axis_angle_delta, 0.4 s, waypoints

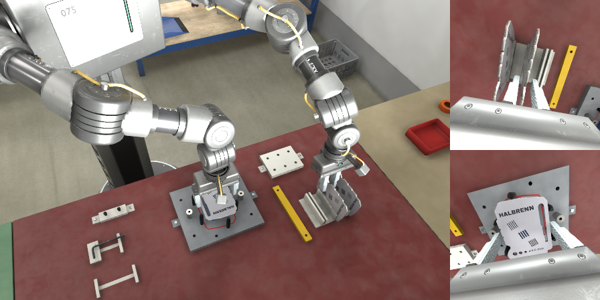R 537 50 81, -1 0 -100, -29 -96 0, 99. L 713 331 85, 16 -5 -99, -28 -96 0, 24. Camera 914 -244 911, -47 40 -79, 63 78 2

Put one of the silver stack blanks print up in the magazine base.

right position: -0.1 0.0 -1.0; rotation: -0.30 -0.93 0.21 0.1; gripper: 8.6
left position: 0.0 0.0 0.0
